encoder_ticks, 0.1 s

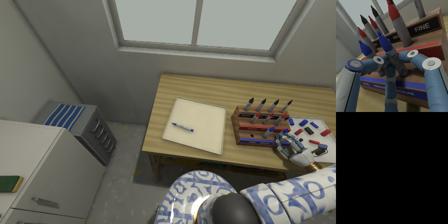R joints 67 73 -3 82 82 99 -6, 445 -338 91, 84 54 4, 30 -42 -86, 14, tips 0 -13 146, 20 10 148, -9 2 146. Torso joints 533. Base. Camera 14 161 751, 61 8 -79, 13 -99 0
2816,2875,2010,2980,2982,3179,1977,14,0,-13,146,20,10,148,-9,2,146,533,0,0,2048

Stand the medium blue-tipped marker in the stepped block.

2816,2873,2010,2981,2983,3179,1977,0,0,-14,146,13,8,145,-6,3,144,533,0,0,2048
